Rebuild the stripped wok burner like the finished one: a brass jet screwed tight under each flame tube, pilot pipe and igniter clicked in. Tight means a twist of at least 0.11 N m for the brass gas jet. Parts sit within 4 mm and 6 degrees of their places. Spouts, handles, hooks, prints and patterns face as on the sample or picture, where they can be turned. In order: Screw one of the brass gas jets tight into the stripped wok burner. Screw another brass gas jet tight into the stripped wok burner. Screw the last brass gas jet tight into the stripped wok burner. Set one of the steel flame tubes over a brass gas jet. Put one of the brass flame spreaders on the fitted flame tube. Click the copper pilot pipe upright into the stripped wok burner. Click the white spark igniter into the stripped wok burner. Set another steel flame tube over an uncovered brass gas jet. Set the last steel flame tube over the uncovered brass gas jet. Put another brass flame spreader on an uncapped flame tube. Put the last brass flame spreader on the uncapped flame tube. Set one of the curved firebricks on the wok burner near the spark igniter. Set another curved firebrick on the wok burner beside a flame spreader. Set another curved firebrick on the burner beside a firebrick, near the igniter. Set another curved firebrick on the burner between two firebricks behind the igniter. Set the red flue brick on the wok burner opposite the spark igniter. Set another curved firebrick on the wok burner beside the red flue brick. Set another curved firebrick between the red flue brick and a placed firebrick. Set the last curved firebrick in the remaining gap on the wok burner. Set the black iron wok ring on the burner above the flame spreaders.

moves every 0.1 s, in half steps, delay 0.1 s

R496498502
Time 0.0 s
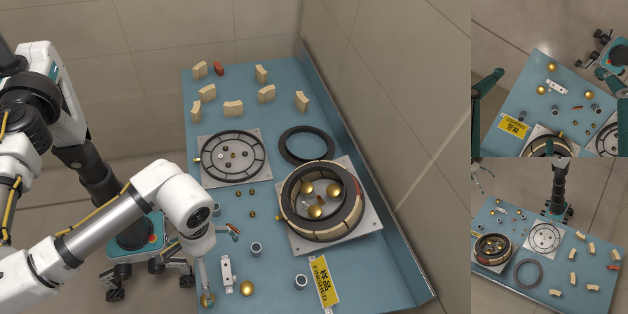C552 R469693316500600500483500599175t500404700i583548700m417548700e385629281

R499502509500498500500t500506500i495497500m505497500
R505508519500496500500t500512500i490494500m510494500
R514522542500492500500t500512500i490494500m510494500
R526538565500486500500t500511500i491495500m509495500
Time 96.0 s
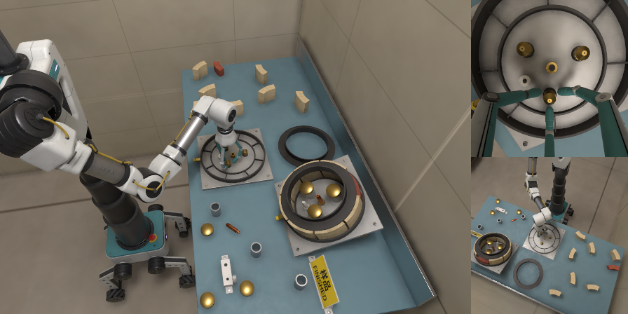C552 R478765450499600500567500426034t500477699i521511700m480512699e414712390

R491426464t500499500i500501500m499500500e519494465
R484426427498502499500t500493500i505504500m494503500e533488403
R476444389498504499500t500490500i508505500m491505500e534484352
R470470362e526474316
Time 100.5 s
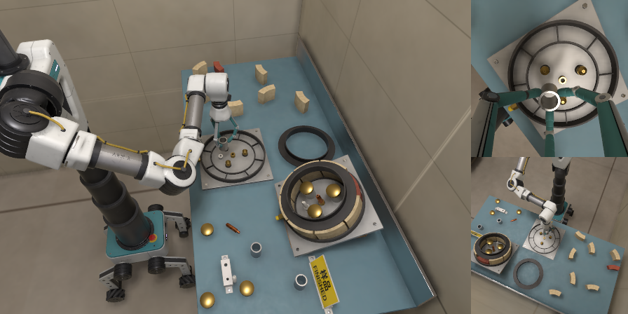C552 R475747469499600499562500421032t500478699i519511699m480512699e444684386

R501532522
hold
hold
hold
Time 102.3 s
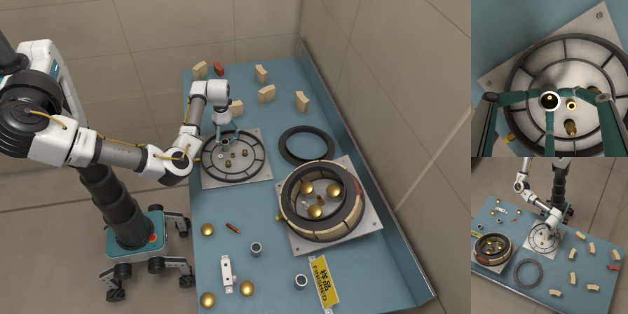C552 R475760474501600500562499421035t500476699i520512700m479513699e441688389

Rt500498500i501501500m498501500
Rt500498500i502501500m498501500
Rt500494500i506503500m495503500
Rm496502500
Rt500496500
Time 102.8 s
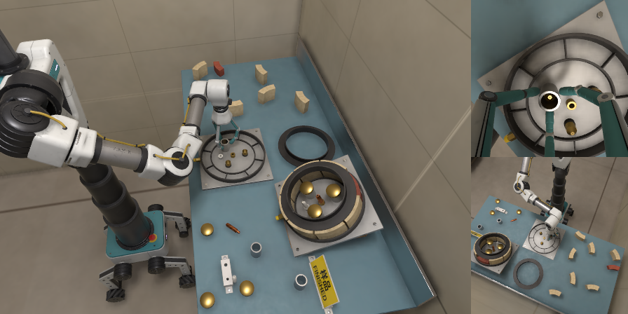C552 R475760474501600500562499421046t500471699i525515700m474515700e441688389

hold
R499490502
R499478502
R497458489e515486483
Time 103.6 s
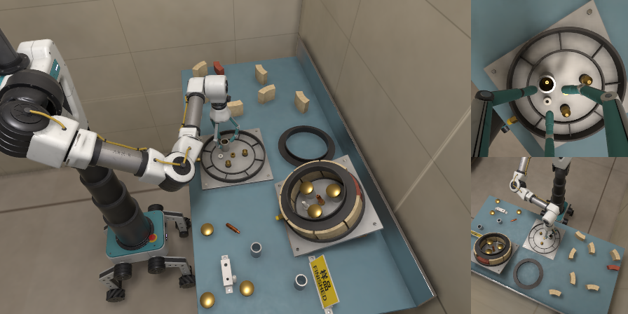C552 R474751467502600500562499421054t500466699i529517699m471517700e443687383

R473494352e481508355
R474498348e475500353
R474498348e468492354
R474498351499498502500e459486356
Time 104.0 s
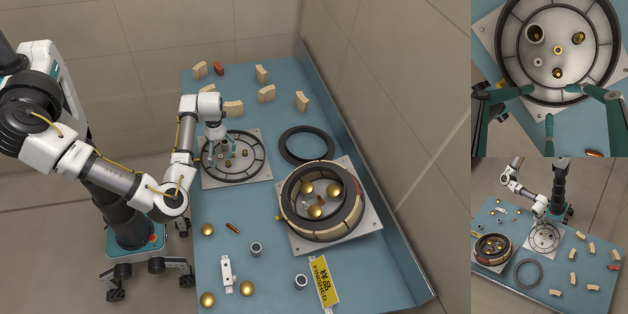C552 R469750438502600500562499422062t500463699i532519700m468518699e438688351

R474498351e453478359
R474498351e445468361
R472498350
R472498350
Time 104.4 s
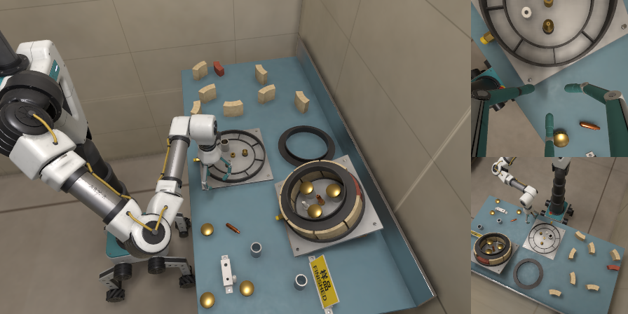C552 R465750411501600500563499422062t500463699i532519700m468518699e429684327

R474496351499500502500
R474502355
R476512363499498502500
R481534390
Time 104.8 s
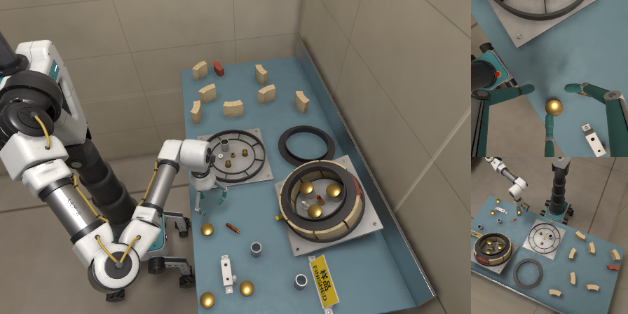C552 R461750388501600500563500422062t500463699i532519700m468518699e419676310

R486560431e456476457
R492572467e478500486
R496566491
R498544499
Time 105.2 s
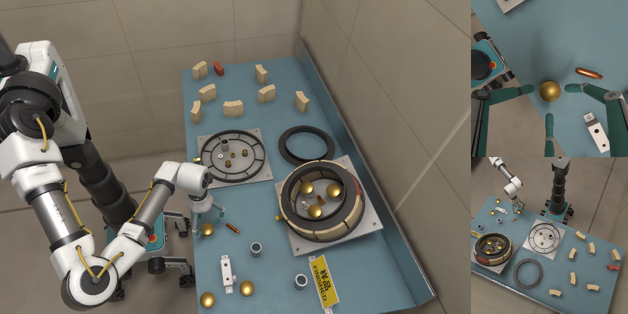C552 R459760376500600500564500423062t500463699i532519700m468518699e410671301

hold
hold
hold
hold
R499506502
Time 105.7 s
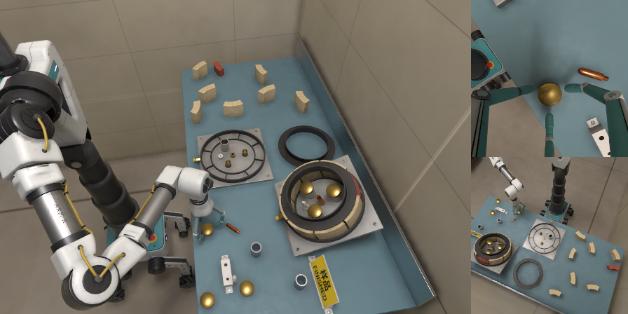C552 R459764376500600500564500423062t500463699i532519700m468518699e409673302

R499516502t500502500i498498500m502499500
R499524502t500504500i496497500m504498500
R499524502t500504500i496497500
R499518502t500504500i495497500m504498500
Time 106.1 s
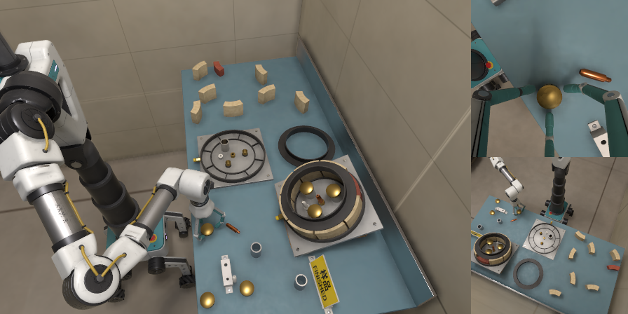C552 R459768376500600500564500423055t500466699i529517700m471517700e409675302

R497510501t500504500i495497500m504497500
R497504501t500504500i495497500m504497500
Rt500504500i495497500m504497500
Rt500504500i499500500m501500500
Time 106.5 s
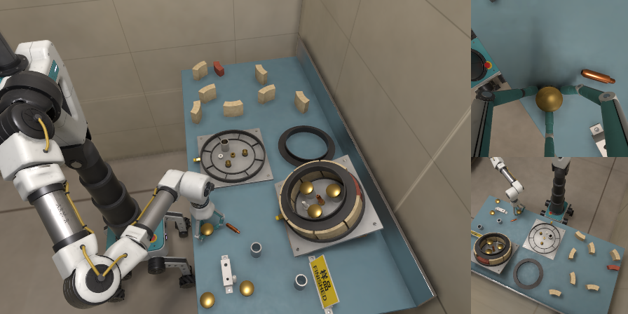C552 R459770376500600500564500423046t500470699i525514700m474514700e409675303

R499498502t500503500i495497499m505498499
Rt500507498i489494497m511494497
Rt500511497i483490495m517490495
Rt500512497
R499496502t500511497
R499482502
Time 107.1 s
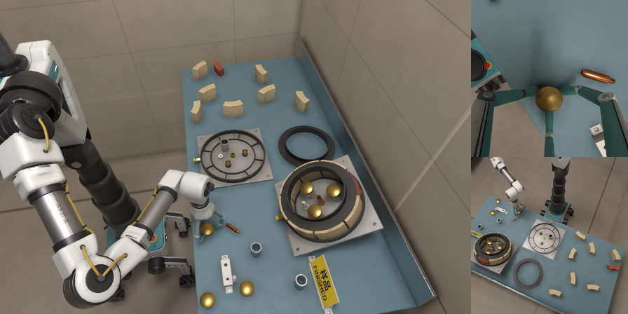C552 R459770376500600500564500423043t500472699i523514700m476514699e409675303

R498462503
R500426512
R500396526
R508390564
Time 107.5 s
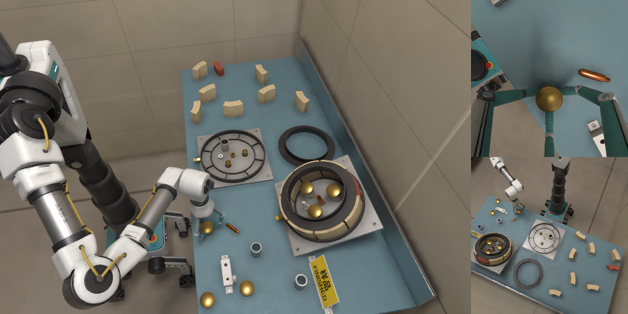C552 R459765376500600500564500423043t500472699i523514700m476514699e409674302

R513406602499500502500e566516557
R520438636e583540591
R524468653499502502500e586552616
R523486662e579554631
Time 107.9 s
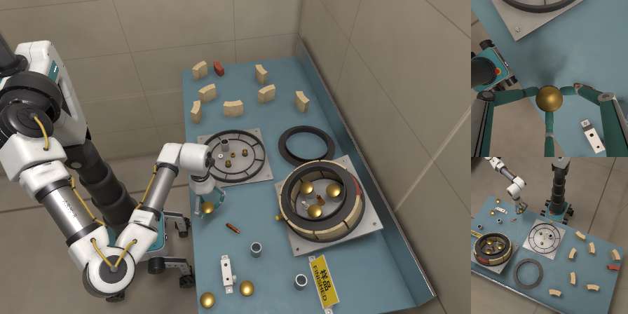C552 R462748394500600500563500423043t500472699i523514700m476514699e423678316

R522494663e571548637
R522496663e564538640
R523496662e558528643
R523496662501502498500i484490494m516492495e550518645
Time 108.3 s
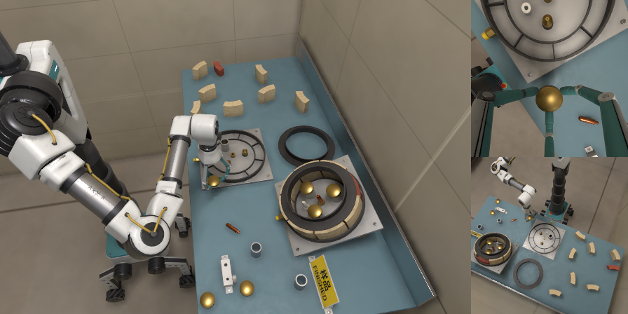C552 R466748419499600500563500422043t500472699i523514700m476514699e433685335

R523496662e541508647
R522496663e535500650
R521498661e528492650
R519504652e518488643
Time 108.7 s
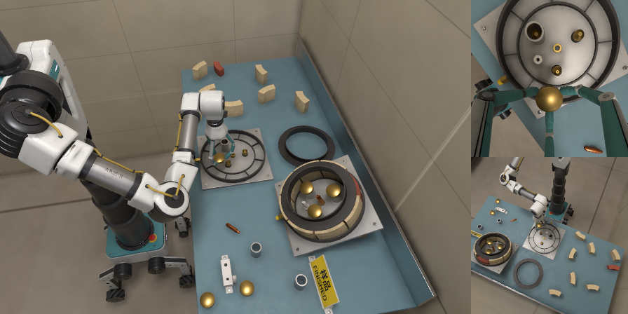C552 R472748450499600500562500422043t500472699i523514699m476514699e443687368

R518510635e508486629
R512520599e499492593
R508524559
R502518524501502498500
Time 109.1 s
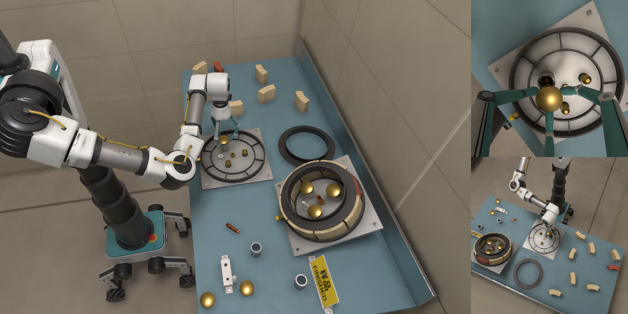C552 R475750471499600499562500422043t500472699i524513699m476514699e444685385

R499508509
R496500502
hold
R497496501
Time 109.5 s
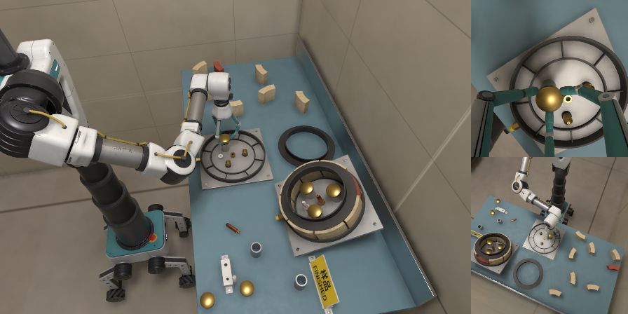C552 R475753474500600500561500421043t500472699i524513699m476514699e443685388

hold
R496500502
R495508504
R495518504
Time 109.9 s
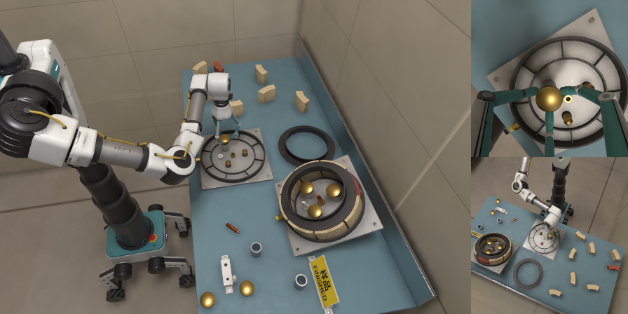C552 R475753474500600500561500421043t500472699i524513699m476514699e443686388

R496522502
R497518501
R497508501501500498500
hold
